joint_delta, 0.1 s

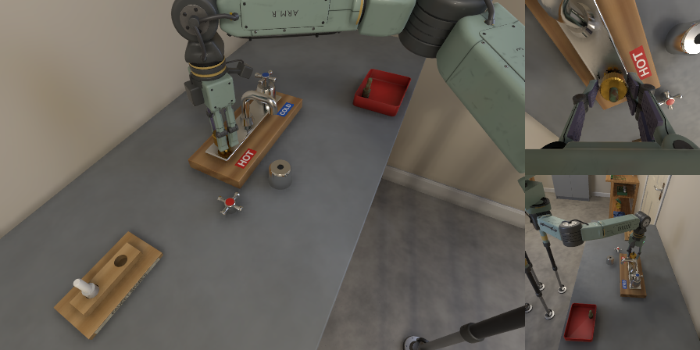R joints 44 104 -92 84 -76 90 149, 801 -18 839, 0 0 -100, -94 35 0, 46. Torso joints 573. Base. Camera 445 286 1243, 40 -50 -77, -80 -60 -3

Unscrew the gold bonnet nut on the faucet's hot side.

R500500500502500500497484 B500500500
